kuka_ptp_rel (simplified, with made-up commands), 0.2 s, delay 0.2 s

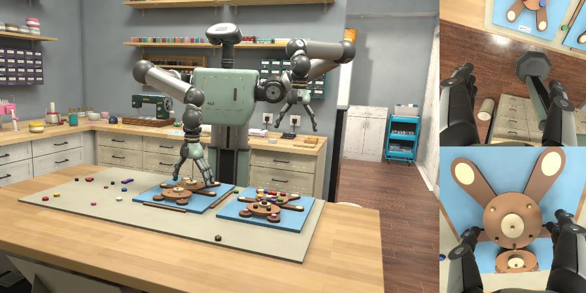R joints 102 11 -112 88 -70 12 87, 542 -26 921, 0 1 -100, 18 98 1, 119, tips 0 -69 146, 23 78 145, 0 67 147, -23 79 144. L joints 167 60 -145 130 -84 34 -125, 373 351 1133, 0 0 -100, 0 -100 0, 126, tips 0 76 145, 23 -74 147, 0 -74 147, -23 -74 147. Torso joints 744. Base. Camera 1864 349 1324, -96 -20 -19, -21 98 4

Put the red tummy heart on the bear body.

R: PTP_REL {A1 0.15, A2 0.04, A3 0.13, A4 -0.02, A5 -0.18, A6 0.16, A7 -0.06}
R: GRIP(125.1)
R: SET_index({index_x 0.0, index_y 6.9, index_z -5.4})
R: SET_ring({ring_x 0.0, ring_y 6.4, ring_z -3.9})
